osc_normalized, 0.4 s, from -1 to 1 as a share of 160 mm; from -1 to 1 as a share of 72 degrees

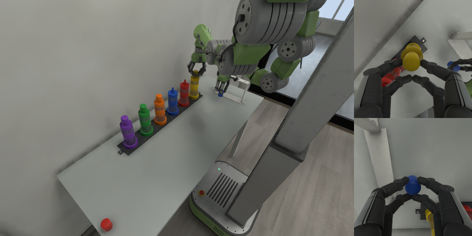R 347 -289 833, 0 0 -100, 0 100 0, 15, tips 19 -15 146, 18 16 146, -18 3 139, -18 -9 143. L 500 -197 944, 4 -1 -100, -71 -71 -2, 33, tips 19 21 143, 18 -28 145, -18 -9 141, -18 6 140. Base. Camera -44 675 1507, 45 -57 -69, -77 -64 2

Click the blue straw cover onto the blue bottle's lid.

[-0.002, 0.001, 0.001, 0.000, 0.000, 0.000, 1.00, 0.000, 0.000, 0.000, 0.000, -0.007, -0.007, 0.000, -0.012, -0.002, 0.000, 0.009, -0.004, 0.002, 0.002, 0.220, 0.000, 0.000, 0.000, 0.21, 0.000, 0.055, 0.020, 0.000, -0.028, 0.013, 0.000, -0.128, 0.038, 0.000, 0.134, 0.034, 0.000, 0.000, 0.000]
